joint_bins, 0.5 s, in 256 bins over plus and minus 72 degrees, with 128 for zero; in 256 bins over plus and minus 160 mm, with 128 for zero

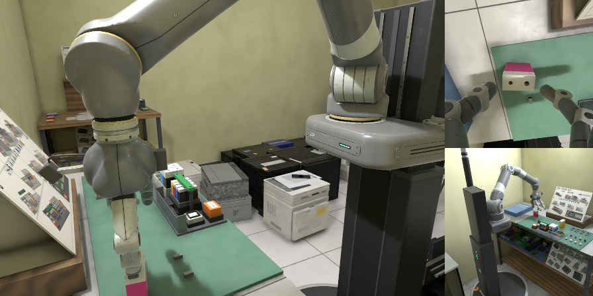R joints -37 46 -29 84 5 66 78, 657 193 121, 0 -2 -100, -6 -100 2, 64, tips 0 -45 175, 30 125 157, 0 43 178, -30 125 156. Torso joints 777. Camera 650 628 394, -31 -91 -28, -94 33 -3

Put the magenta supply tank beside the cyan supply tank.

129 133 130 129 132 122 129 109 128 128 128 128 128 128 128 128 128 128 128 128 128
